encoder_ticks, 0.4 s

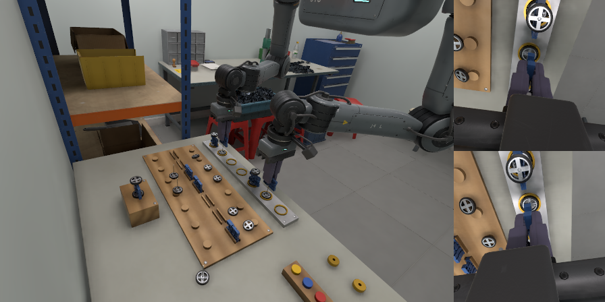R joints -20 12 -25 119 24 -96 93, 285 -170 77, 0 0 -100, -100 0 0, 8. L joints -14 10 -34 114 8 -97 -64, 287 86 77, 0 -1 -100, -100 1 0, 8. Torso joints 568. Base. Camera 702 441 481, -49 -69 -53, -84 53 9
1824,2188,1768,3401,2323,953,3111,8,1892,2161,1663,3348,2142,943,1325,8,568,0,0,2048

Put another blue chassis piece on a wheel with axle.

1816,2167,1779,3362,2323,992,3092,5,1887,2156,1669,3312,2139,980,1321,5,568,0,0,2048
